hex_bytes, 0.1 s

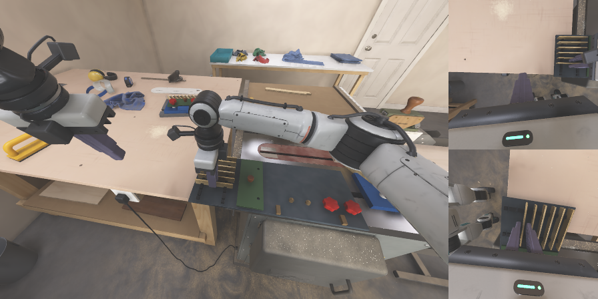R -36 414 283, 0 100 0, 16 0 99, 15. L -260 261 256, 0 95 31, 100 0 0, 0. Base. Head 0 44. Camera 1375, 0 69 72, 100 0 0

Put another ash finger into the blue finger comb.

800800800800800800E11800800800800800800FF3800800800800800
